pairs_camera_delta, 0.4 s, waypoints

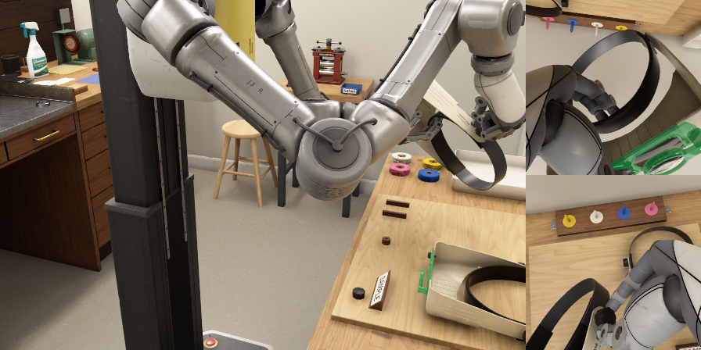R 412 -87 973, -8 39 92, 54 79 -29, 7, tips 16 34 134, 17 66 136, 7 49 67, -11 46 60. L 338 -145 1106, 83 -55 12, -56 -78 29, 66, tips 12 -9 134, 27 -90 135, 8 -93 135, -11 -47 60. Base. Camera 1466, 0 -91 -40

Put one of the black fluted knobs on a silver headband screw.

R: position x=+0 y=+2 z=-2 rotation rx=+3.1 ry=+17.3 rz=+53.5 grip=-7 thumb thumb_x=-1 thumb_y=+16 thumb_z=-5 index index_x=+2 index_y=-15 index_z=-5 middle middle_x=+0 middle_y=+0 middle_z=+0 ring ring_x=+0 ring_y=+0 ring_z=+0 | L: position x=-1 y=-1 z=-2 rotation rx=+0.0 ry=+0.2 rz=-0.4 grip=-15 thumb thumb_x=+1 thumb_y=-47 thumb_z=-11 index index_x=-3 index_y=+25 index_z=-4 middle middle_x=-2 middle_y=+24 middle_z=-5 ring ring_x=+0 ring_y=+0 ring_z=+0 | base forward=+0 left=+0 turn_left=+0.0
